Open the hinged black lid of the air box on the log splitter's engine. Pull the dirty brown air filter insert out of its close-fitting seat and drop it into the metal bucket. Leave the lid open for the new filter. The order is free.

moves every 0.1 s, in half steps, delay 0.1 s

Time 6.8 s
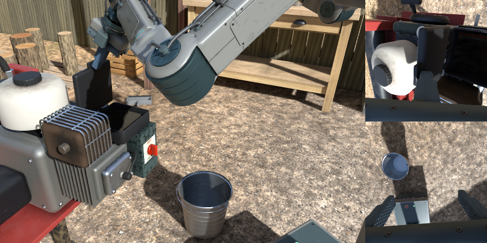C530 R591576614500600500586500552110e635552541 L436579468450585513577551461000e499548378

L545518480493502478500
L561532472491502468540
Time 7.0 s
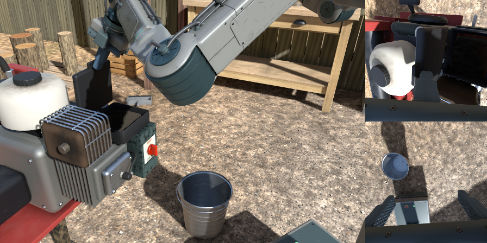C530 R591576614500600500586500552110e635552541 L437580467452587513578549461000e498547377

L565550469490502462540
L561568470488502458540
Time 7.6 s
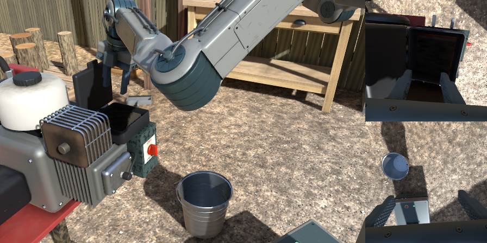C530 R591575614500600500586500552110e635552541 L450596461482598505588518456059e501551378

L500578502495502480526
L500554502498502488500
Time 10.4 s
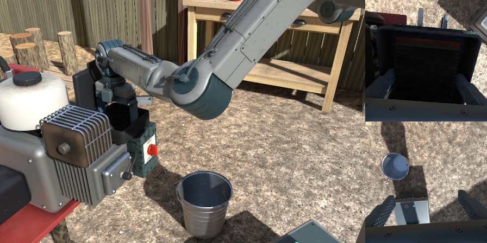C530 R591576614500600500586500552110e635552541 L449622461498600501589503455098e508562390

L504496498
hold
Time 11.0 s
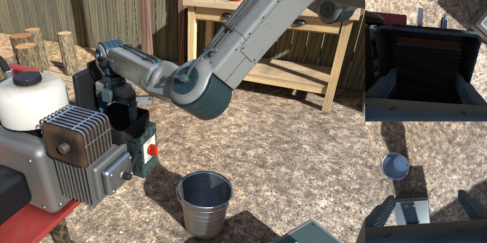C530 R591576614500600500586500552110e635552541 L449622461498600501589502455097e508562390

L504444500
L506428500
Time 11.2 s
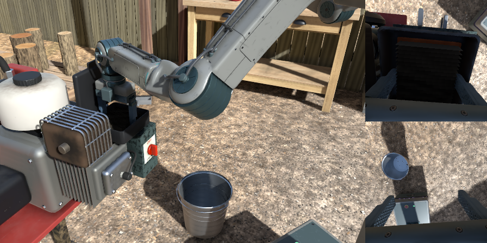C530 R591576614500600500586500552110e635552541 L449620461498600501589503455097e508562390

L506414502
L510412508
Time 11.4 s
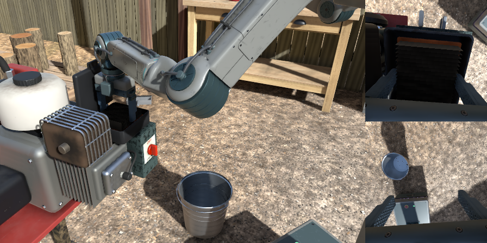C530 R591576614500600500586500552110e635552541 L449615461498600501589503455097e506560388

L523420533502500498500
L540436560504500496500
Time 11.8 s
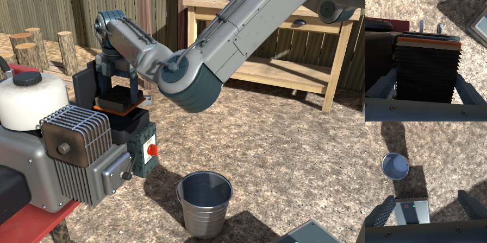C530 R591575614500600500586500552110e635552541 L452602465499600502589502455097e503557389

L575500621506502492500
L577514621506500492500
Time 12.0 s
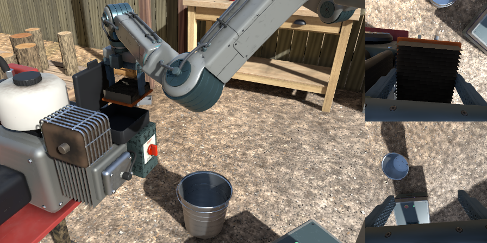C530 R591575614500600500586500552110e635552541 L458600474501600504589501455097e505562397

L579528615508498494500
L580542609510498496500
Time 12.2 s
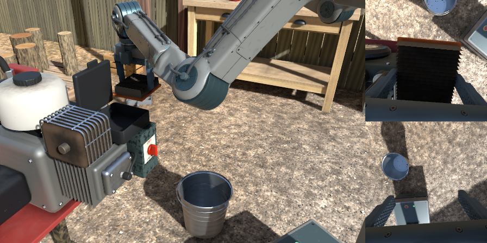C530 R591576614500600500586500552110e635552541 L464601485503600505589499455097e510567408

L580554601510496498500
L580562597510496500500
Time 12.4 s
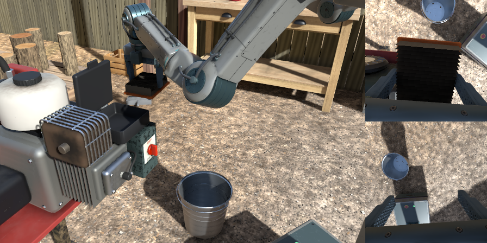C530 R591576614500600500586500552110e635552541 L472605497505600508590499455097e519573420

L580568593510496500500
L580574591510496502500
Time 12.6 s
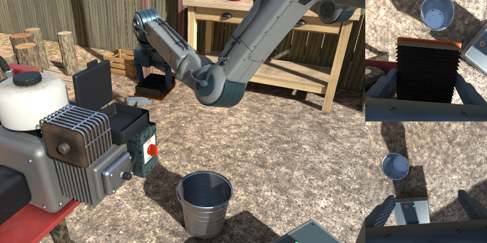C530 R591575614500600500586500552110e635552541 L477610503506599510590500456097e523575423

L578576589510496502500
L578578587510494502500
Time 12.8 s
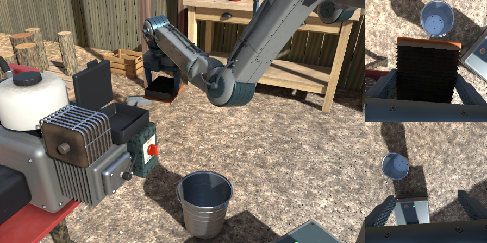C530 R591576614500600500586500552110e635552541 L484616511506599513590501457097e530578429

L577580585510494502500
L577582583510494502500
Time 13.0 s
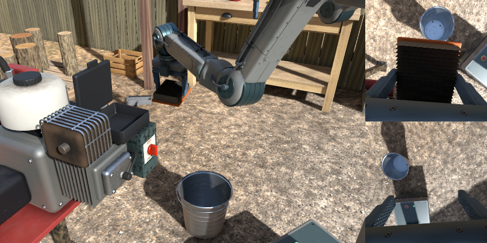C530 R591576614500600500586500552110e635552541 L490623518505599516591502459097e537580434

L577584581512494502500
L575584579512494502500
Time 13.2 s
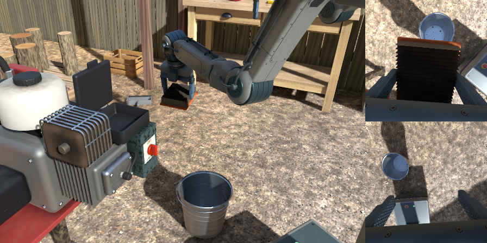C530 R591576614500600500586500552110e635552541 L498632527504598519592504461097e547581441

L575586577512494502500
L575586577510494502500
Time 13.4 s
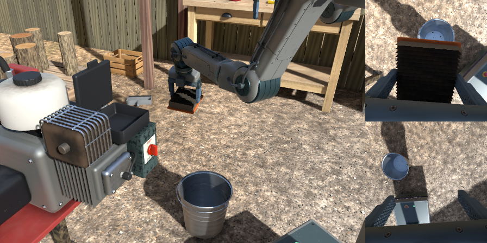C530 R591576614500600500586500552110e635552541 L504640534503597523593506463097e552581446

L575588575510494502500
L573590575510494504500
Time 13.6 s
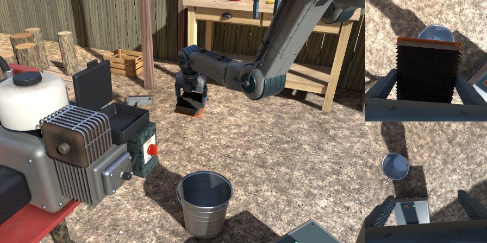C530 R591576614500600500586500552110e635552541 L511648541503597525593507464097e555579451

L573588575512494504500
L571586571510494502500
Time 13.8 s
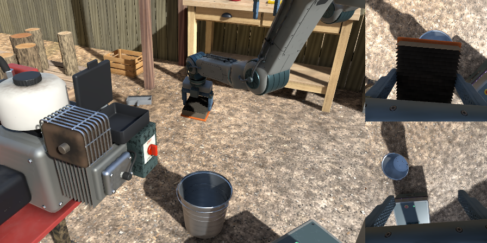C530 R591576614500600500586500552110e635552541 L517656548501596528594509466097e558577456

L561574562510494502500
L548560548508494502500
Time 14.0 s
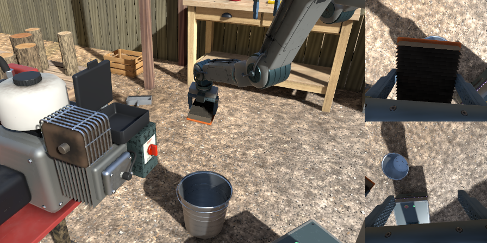C530 R592576614500600500586500552110e635552541 L523663554500595531594510468097e558574463

L533538531
L521520517
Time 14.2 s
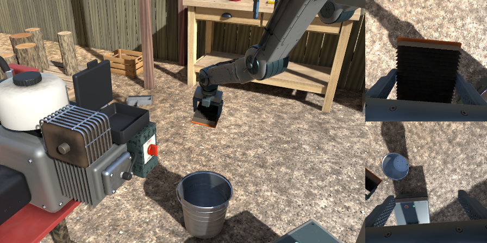C530 R592576614500600500586500552110e635552541 L527669558499594533595512470097e558571468

L510506506
hold
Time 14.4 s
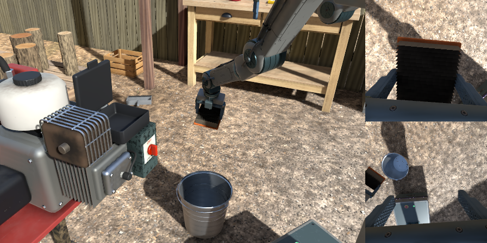C530 R592576614500600500586500552110e635552541 L529670560499594534595512470097e557570469

L500496498
hold
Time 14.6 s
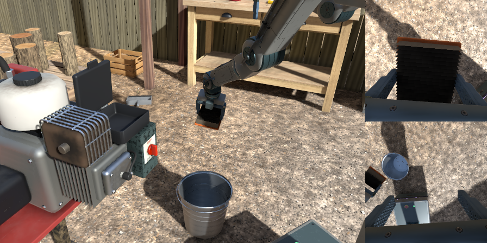C530 R592576614500600500586500552110e635552541 L529671560499594534595512470097e557569470

hold
hold
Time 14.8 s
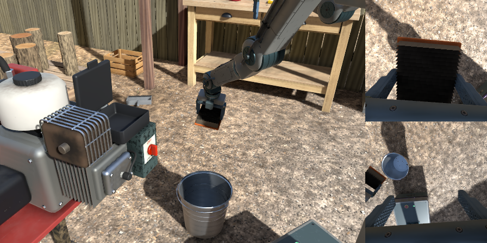C530 R592576614500600500586500552110e635552541 L529671560499594534595512470097e557569471

R500500498 L500500496e496500504
R500508498 L500506496e496506504
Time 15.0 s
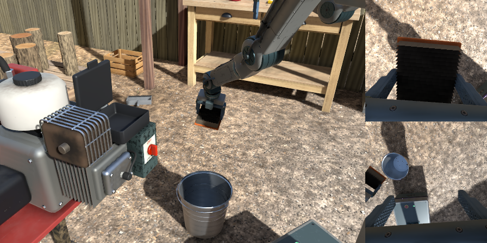C530 R592576614500600500586500552110e635552541 L529671560499594534595512470097e557569471

R500516498e498516502 L502516496e496516504
R500526498e498526502 L502526498e496524506
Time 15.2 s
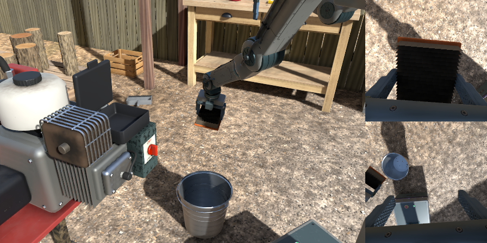C530 R592577614500600500586500552110e635553541 L529672560499594534595512470097e557569471

R500536498e498536502 L502534498e496534506
R502544498e498544502 L500542498e494542506
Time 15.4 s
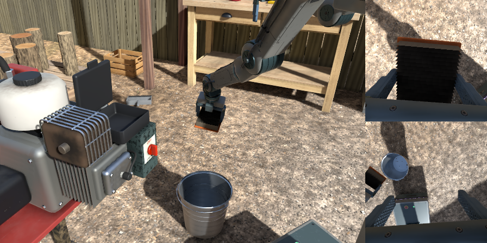C530 R591580614500600500586500552110e635557541 L529676560499594534595512470097e557573471

R502552498e500550502 L500550498e492542510
R502560496e500554500 L500560496e487538519
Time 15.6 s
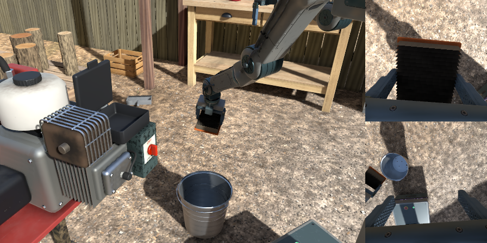C530 R591584614500600500586500552110e635559541 L529679560499594534595512470097e557575471

R500562496e500554500 L500562498e485534521
R500560496e500554500 L502558498e487540517
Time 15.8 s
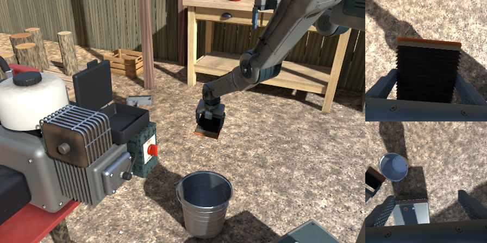C530 R592589614500600500586500552110e636564541 L529684560499594534595512470097e556579471

R500554498e498552502 L502552498e494546510
R500550498e498550504 L502548496e496550504
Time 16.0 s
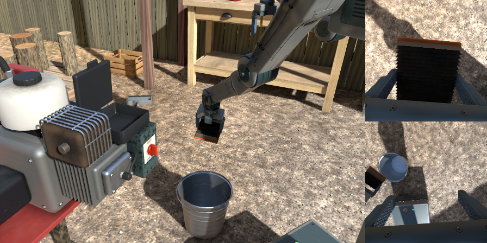C530 R591594614500600500586500552110e636569541 L529690560499594534595512470097e555583473

R502550498e498550504 L502548496e496548506
R502550498e498550502 L500548496e494546508
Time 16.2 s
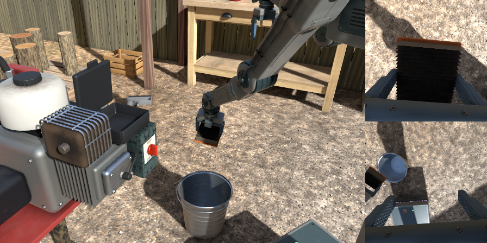C530 R591599614500600500586500552110e636573541 L529694560499594534595512470097e555587473

R502550498e498550502 L500548498e496548506
R500552498e498550502 L500550498e496550504
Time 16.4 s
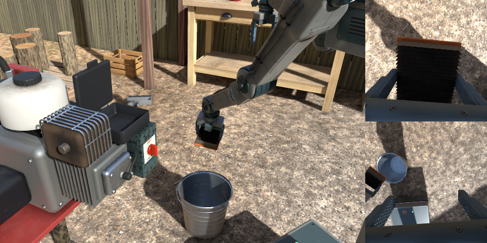C530 R592605614500600500586500552110e636580541 L529700560499594534595512470097e555594473

R500552498e498552502 L502552498e496550506
R500550498e498552502 L502550496e498552502
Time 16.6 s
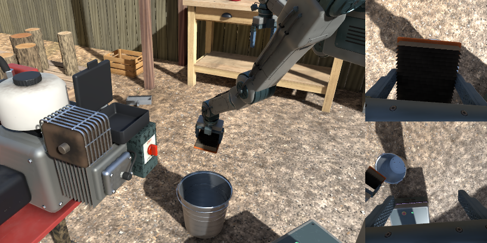C530 R592608614500600500586500552110e636582541 L529704560499594534595512470097e555596473

R500552498e498550502 L502550498e496548506
R500550498e498550502 L502548496e498552502
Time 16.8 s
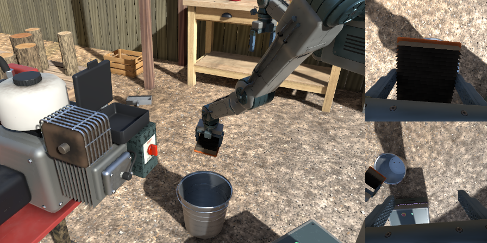C530 R591614614500600500586500552110e636589541 L529710560499594534595512470097e555604473

R500552496e498552502 L502550498e494546508
R502550498e498550502 L500548498e496550504
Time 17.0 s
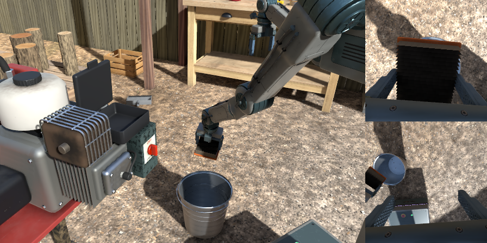C530 R591618614500600500586500552110e636592541 L529713560499594534595512470097e555606473

R502552498e500552502 L500550498e494548506
R502550498e500552502 L500548498e498552502
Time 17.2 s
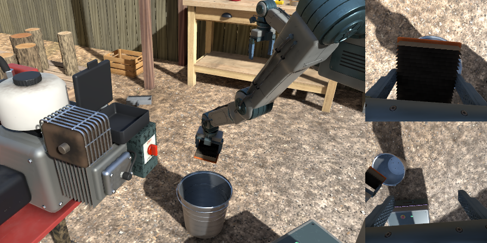C530 R591622614500600500586500552110e636596541 L529718560499594534595512470097e555610473

R500552498e498552502 L502550496e498552504
R500552498e498552502 L502550496e496550504
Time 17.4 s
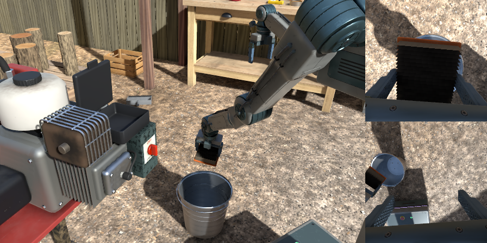C530 R592627614500600500586500552110e636601541 L529722560499594534595512470097e555615473

R500550498e498550502 L502548496e498550502
R500548498e498550502 L500548498e496548504
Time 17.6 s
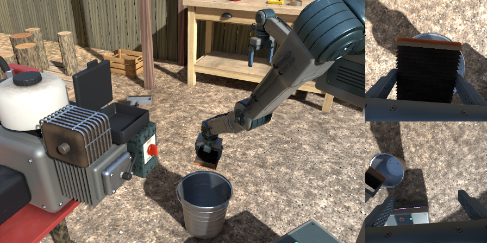C530 R591632614500600500586500552110e636606541 L529727560499594534595512470097e555620473

R500550498e498552502 L500550498e494548506
R500550498e498552502 L500550498e496550504
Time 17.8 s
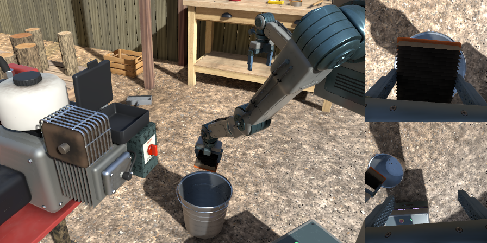C530 R591637614500600500586500552110e636613541 L529733560499594534595512470097e555627473

R502552498e500552502 L500550498e496552504
R502554498e500554502 L500552498e496550504
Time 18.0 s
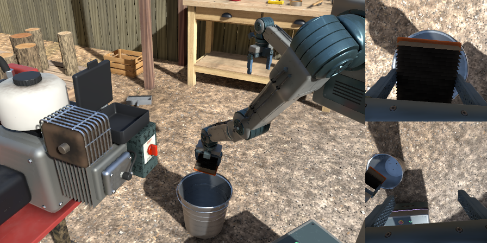C530 R591641614500600500586500552110e636615541 L529736560499594534595512470097e555629473

R502554498e500554502 L502552498e496552504
R500554498e500554502 L502552498e496552504
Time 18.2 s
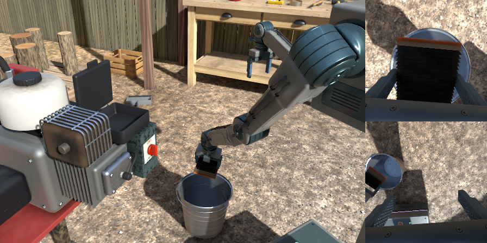C530 R592645614500600500586500552110e636620541 L529741560499594534595512470097e555634473

R500554498e498552502 L502552498e498552504
R500550498e498552502 L500548498e500556498
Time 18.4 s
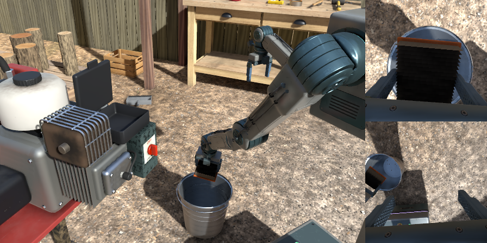C530 R592650614500600500586500552110e636625541 L529746560499594534595512470097e555639473

R500544496e498550504 L500542498e506564490
R500534498e498544504 L500532498e510560488
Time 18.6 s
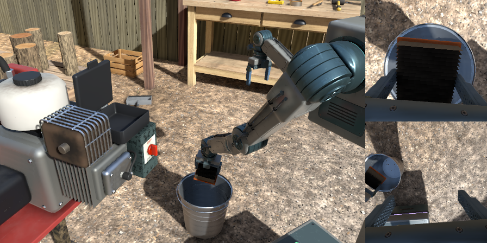C530 R592656614500600500586500552110e635632541 L529751560499594534595512470097e556647472

R500524498e498530504 L502522498e506542494
R502514498e498516502 L500512498e500520500
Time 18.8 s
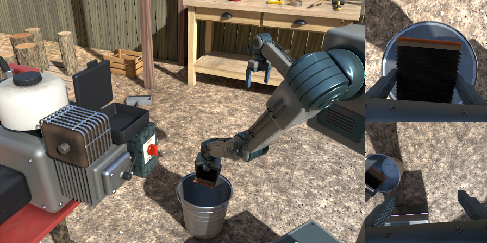C530 R591659614500600500586500552110e635635541 L529754560499594534595512470097e557652471

hold
hold
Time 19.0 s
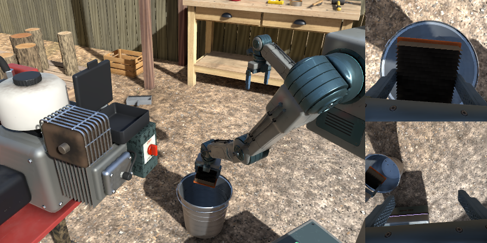C530 R592659614500600500586500552110e635636541 L529755560499594534595512470097e557653471

hold
R500498498 L502498498500500500513
hold
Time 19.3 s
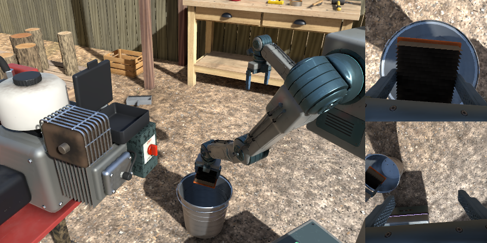C530 R592660614500600500586500552110e635636541 L529755560499594534595512470097e557653471

hold
hold
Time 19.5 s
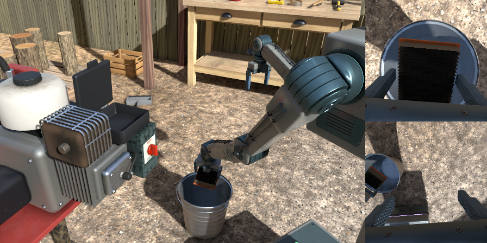C530 R592660614500600500586500552110e635636541 L529755560499594534595512470110e557653471

hold
L500490494
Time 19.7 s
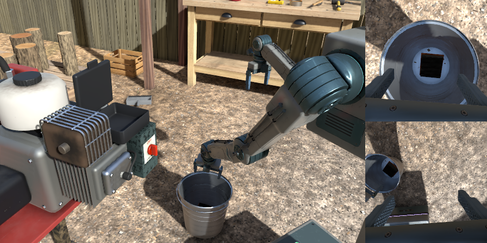C530 R592660614500600500586500552110e635636541 L529755560499594534595512470110e557653471

L498482488
L495462474
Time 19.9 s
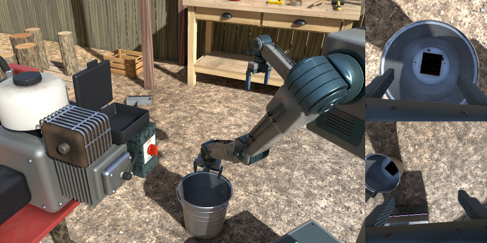C530 R592660614500600500586500552110e635636541 L529754560499594534595512470110e557653471

L492440458
L492422446
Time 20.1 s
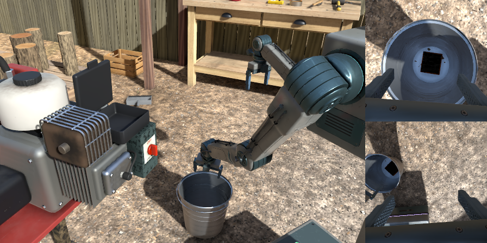C530 R591660614500600500586500552110e635636541 L528751558499594534595512470110e559656467

L492416442
L492426450
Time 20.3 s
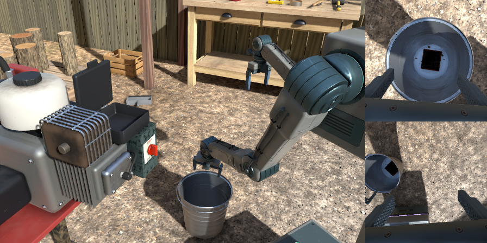C530 R592660614500600500586500552110e635636541 L528745553499594534595512470110e563661459

L494446462
L495468478
